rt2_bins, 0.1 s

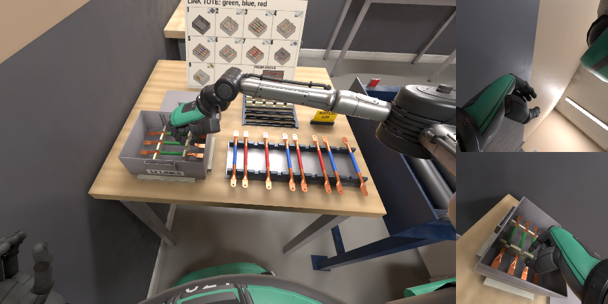R 480 37 53, 2 7 -100, 30 95 7, 4, tips 15 33 124, 16 61 126, 7 43 71, -9 40 64, -21 39 57. L 205 245 193, 65 -45 61, -16 -87 -46, 21, tips 15 -29 124, 21 -64 126, 4 -65 125, -12 -65 122, -28 -67 110. Base. Head -10 49. Camera 114 -13 482, 58 -11 -81, -17 -99 1

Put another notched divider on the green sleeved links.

0 128 126 140 128 127 126 242 128 128 128 128 128 128 128 128 129 128 128 128 128 128 129 128 128 128 128 128 128 200 128 128 128 128 128 128 128 128 128 128 128 128 128 128 128 128 128 128 128 128
